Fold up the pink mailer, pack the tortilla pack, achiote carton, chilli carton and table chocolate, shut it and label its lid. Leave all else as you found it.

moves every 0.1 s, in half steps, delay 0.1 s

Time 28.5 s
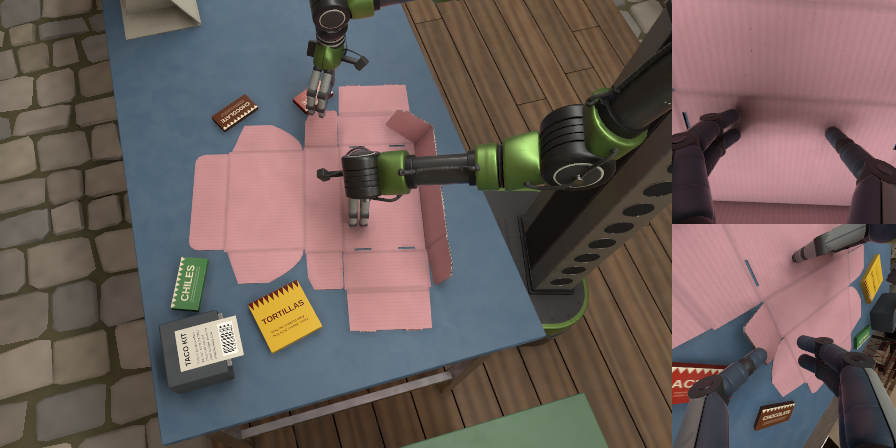C564 R491757447484582445477442422033t500472646i512522647m488523646e578680476 L512775397499600500497500600093t500555645i512445646m488445645e591684373

R499580533
R501574506
R500556484
R503534463t500501500
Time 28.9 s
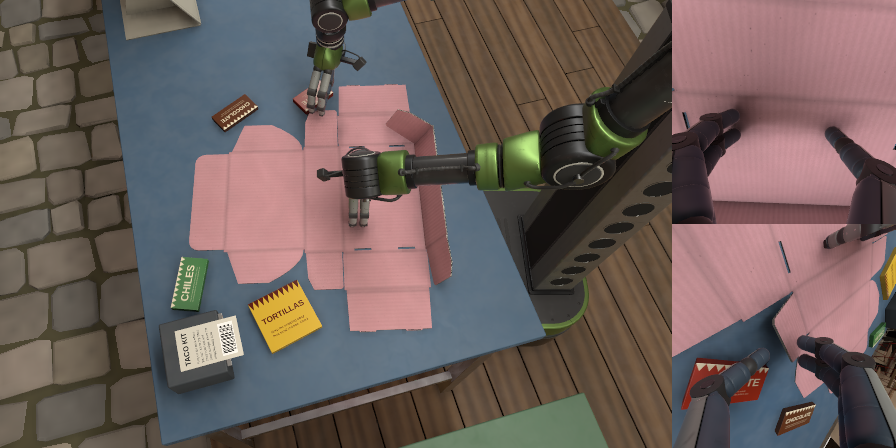C564 R490769452484581444477442422030t500476645i512522647m488523646e573678477 L512775397499600500497500600093t500555645i512445646m488445645e591684373

R502512447
R504484443508500499500
R503460441512500496500
R503444429514500496500
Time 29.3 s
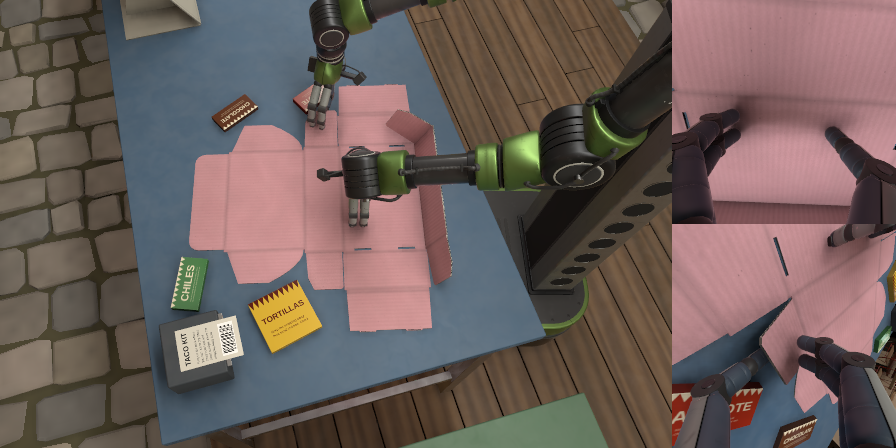C564 R491770444484583446477444421029t500477645i512522647m488523646e572677473 L512775397499600500497500600093t500555645i512445646m488445645e591684373

R505442414514500496500
R507460398
R508484390
R507514396
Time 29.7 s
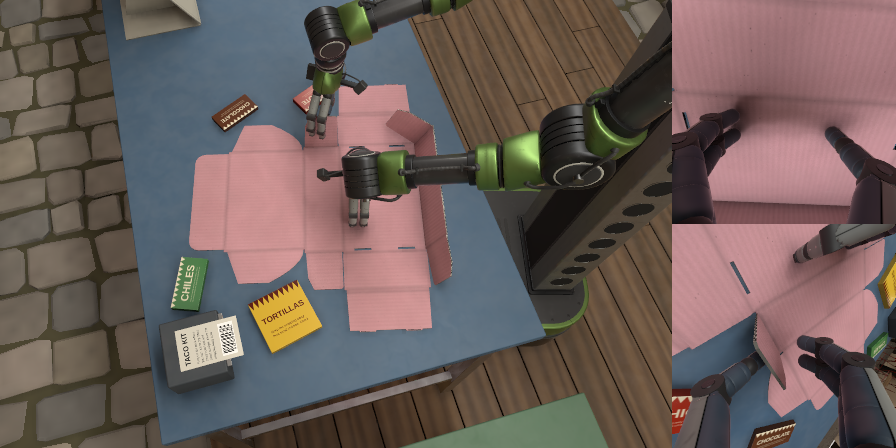C564 R492763431486586452476450417029t500476646i512522647m488523646e572677467 L512775397499600500497500600093t500555645i512445646m488445645e591684373

R505534412
R505542437
R504540459t500502500m500499500
R503528477m500499500
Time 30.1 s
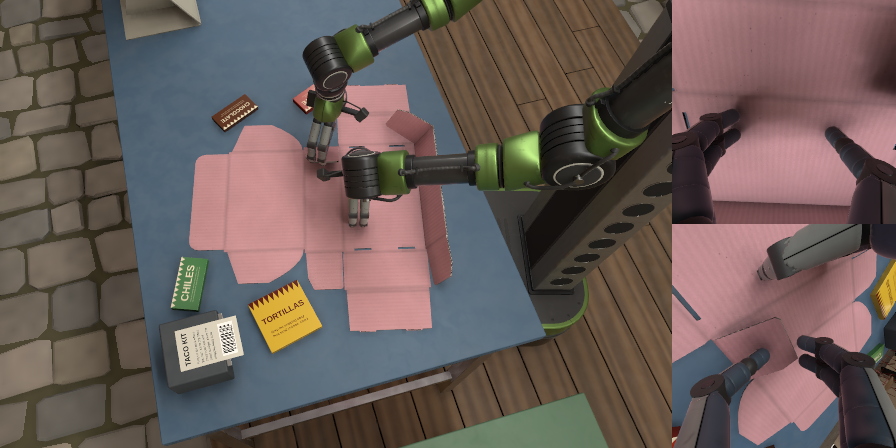C564 R492767418486587452476450417030t500476646i512522647m488523647e566672460 L512775397499600500497500600093t500555645i512445646m488445645e591684373

R501512494t500501500
R499482518
R496454543
R495444574
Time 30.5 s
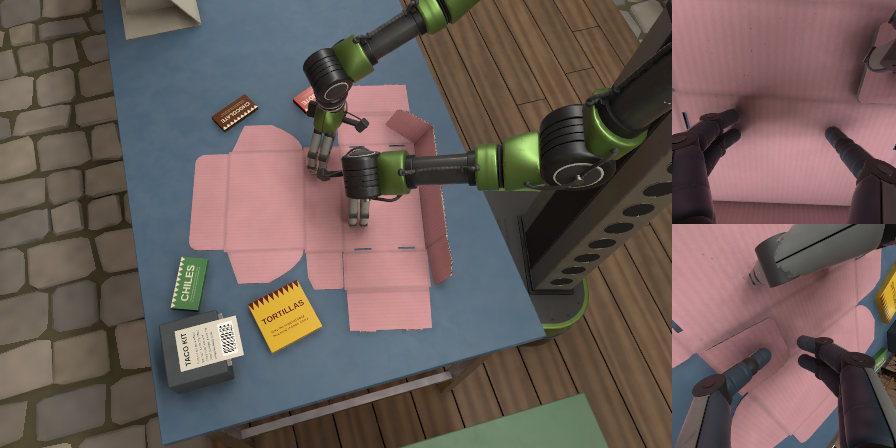C564 R492768417486587452476450417028t500478646i512522647m488522646e567673461 L512775397499600500497500600093t500555645i512445646m488445645e591684373

R495444590
R496428583t500499500
R501414571
R521438574498492500500
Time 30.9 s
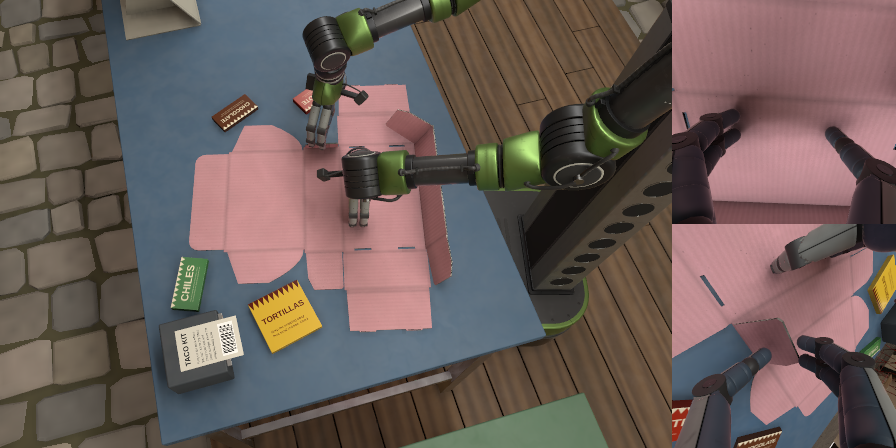C564 R492758430486587452476450417028t500477646i512522647m488523647e575678469 L512775397499600500497500600093t500555645i512445646m488445645e591684373

R544478589496486501500
R562514602496478501500
R569530609494476501500
R570534613494476501500
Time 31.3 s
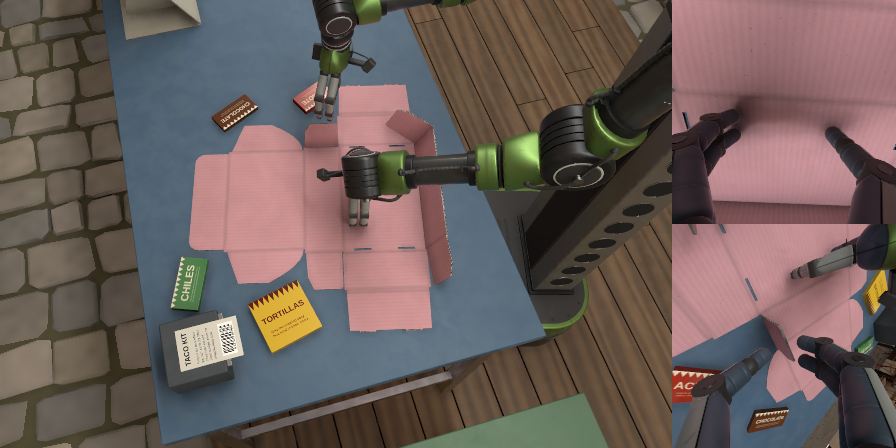C564 R498754444489586449483448416029t500477646i512522647m488523647e585683476 L512775397499600500497500600093t500555645i512445646m488445645e591684373

R572536613494476499500
R572536613494474501500
R571538611494474501500
R572538613496474501500
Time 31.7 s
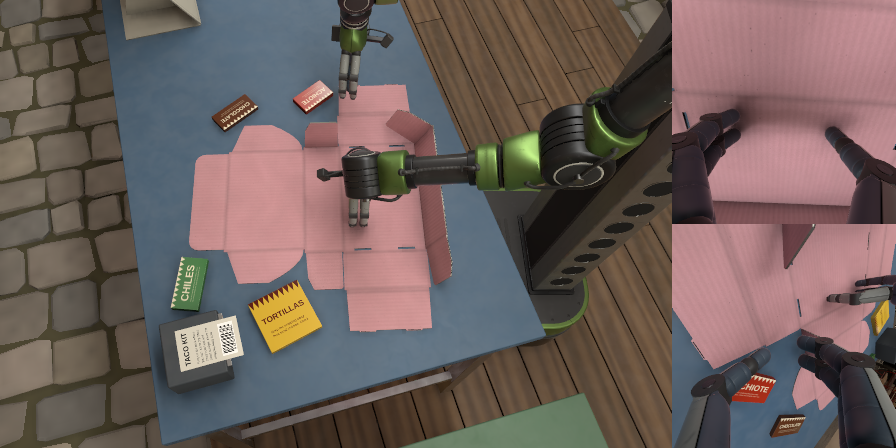C564 R509759462497583445494445417029t500477646i512522647m488523647e595685481 L512775397499600500497500600093t500555645i512445646m488445645e591684373

R567536607496476501500
R550526577
hold
R512508514500496500500
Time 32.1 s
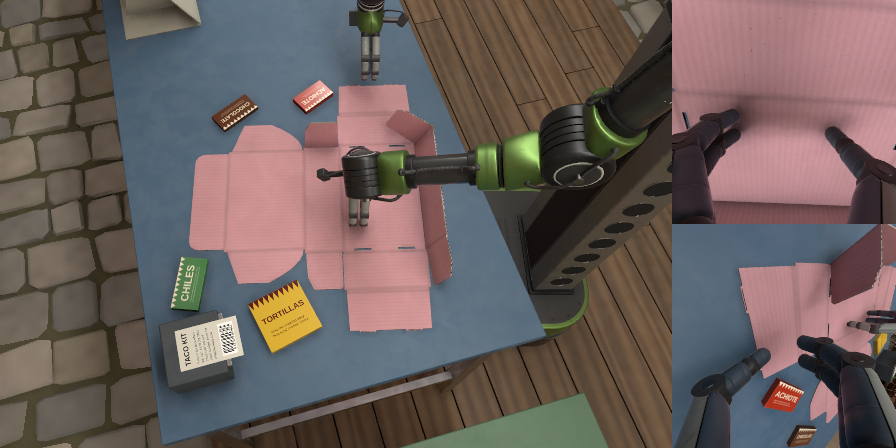C564 R519764477503582442504442418029t500477646i512522647m488523647e601686483 L512775397499600500497500600093t500555645i512444646m488445645e591684373

hold
R500502500
hold
R498504500
R499524496
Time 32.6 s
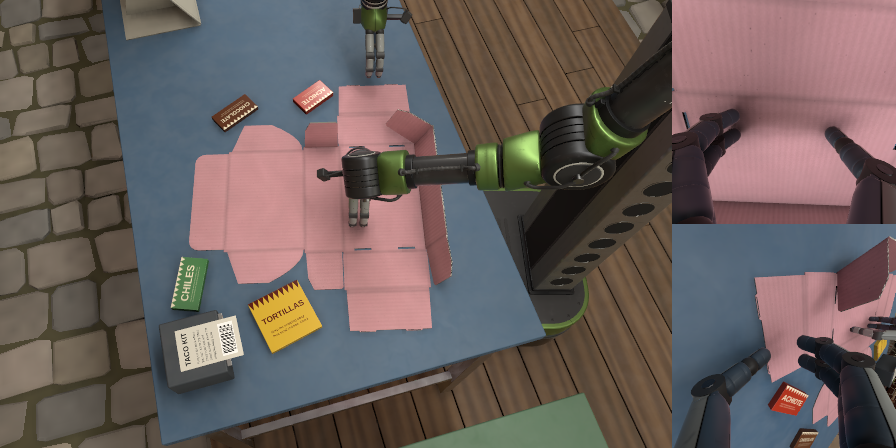C564 R520765478503582442505442418029t500477646i512522647m488523647e601686483 L512775397499600500497500600093t500555645i512444646m488445645e591684373

R501546492
R502550488
R502540488
R502524486
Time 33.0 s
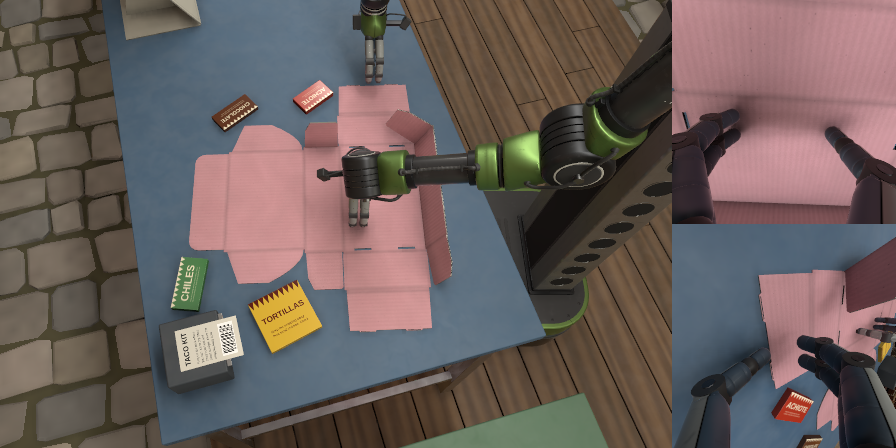C564 R520771477504582442505442419029t500477646i512522647m488523647e599686483 L512775397499600500497500600093t500555645i512444646m488445645e591684373

R502512484
R500504484
R500502484
R500502484
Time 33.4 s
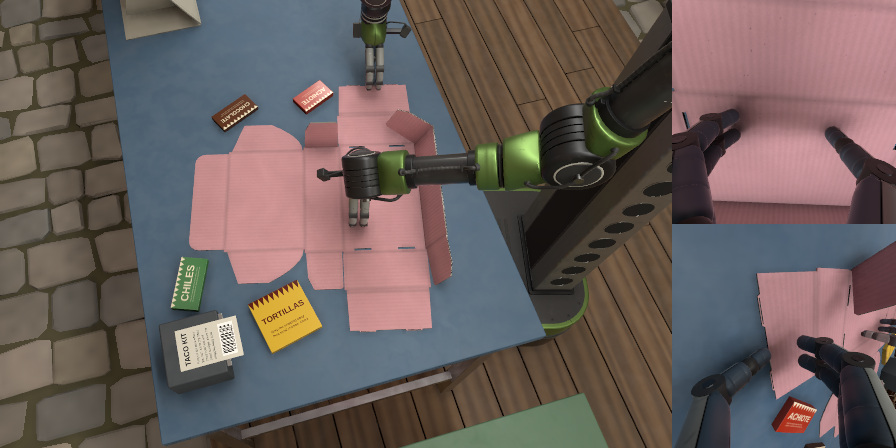C564 R521773475504582443505442418028t500477645i512522647m488523647e599686482 L512775397499600500497500600093t500555645i512444646m488445645e591684373

R502502484
hold
R500502488
R500504490
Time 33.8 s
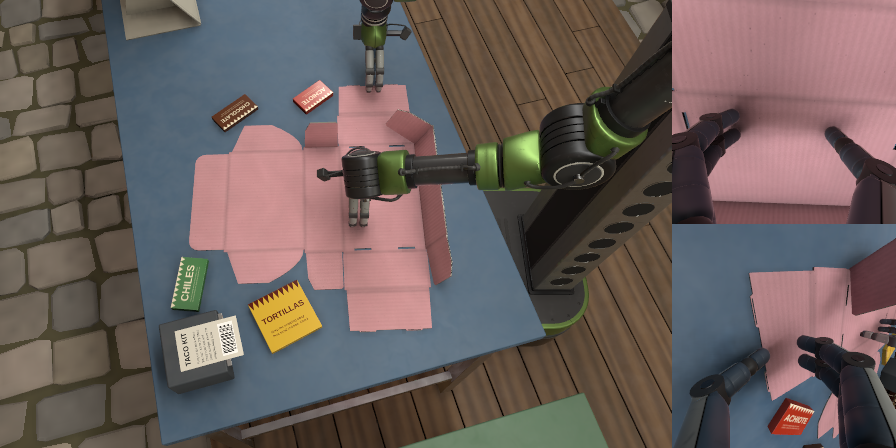C564 R521773474503582443505443418030t500475645i512522647m488523647e599686482 L512775397499600500497500600093t500554645i512444646m488444645e591684373

hold
Rt500502500
Rt500503500
hold
R500504488
R502502484t500504500
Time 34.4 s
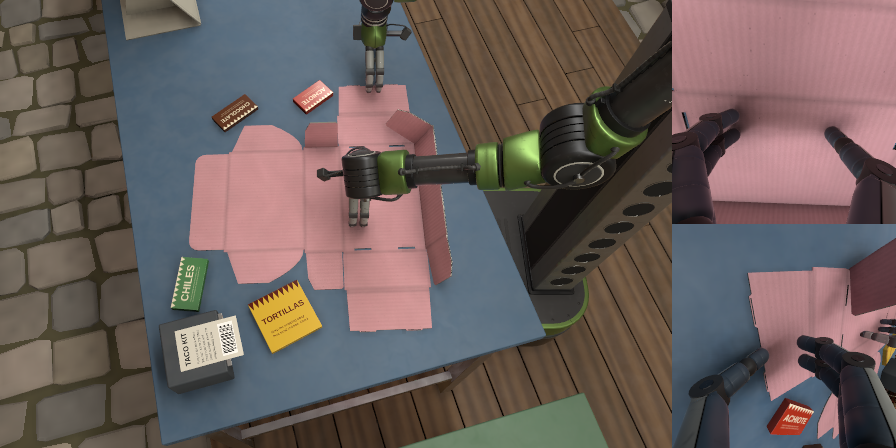C564 R521773474503582443505443418031t500475645i512522647m488523647e599686482 L512775397499600500497500600093t500554645i512444646m488444645e591684373

R502498484
R502494484t500505500
R502492486t500507500
R502488486t500509499
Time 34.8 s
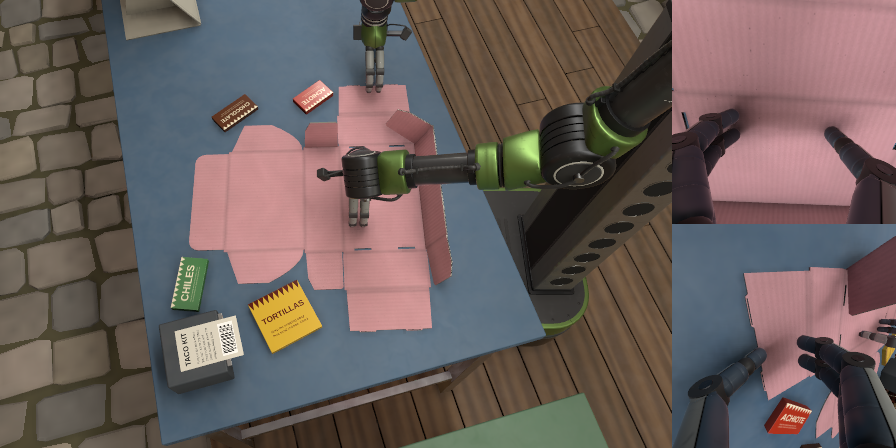C564 R521771473503583444505444418035t500471647i512522647m488523647e600686482 L512775397499600500497500600093t500554645i512444646m488444645e591684373

R502484488t500511498
R502480486t500513497
R502476484t500515496
R501474482t500516496
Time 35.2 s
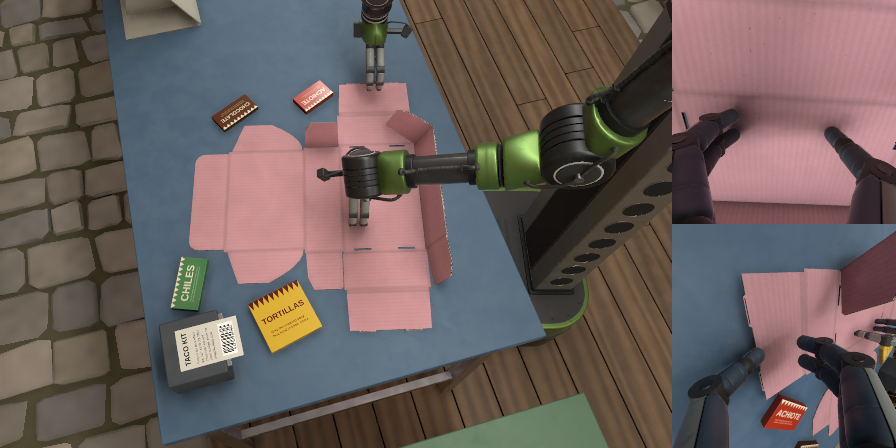C564 R521768472503583444505444417035t500470647i512522647m488523647e601686482 L512775397499600500497500600093t500554645i512444646m488444645e591684373

R501470478t500517496
R502466473t500517495
R503462465t500517495
R504462457496500499500t500517495
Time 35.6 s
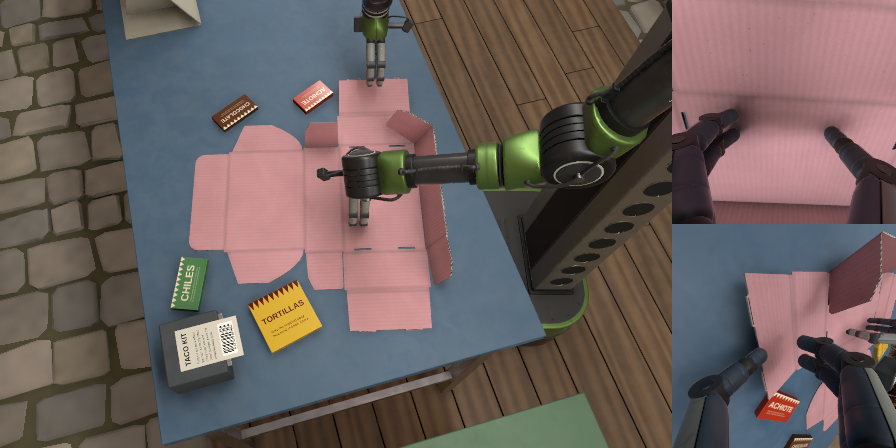C564 R521762471503583444505444417030t500475645i512522647m488523647e603686481 L512775398499600500497500600093t500554645i512444646m488444645e591684373

R504464449t500515496
R504472445
R504482457t500503500
R502492473t500498502
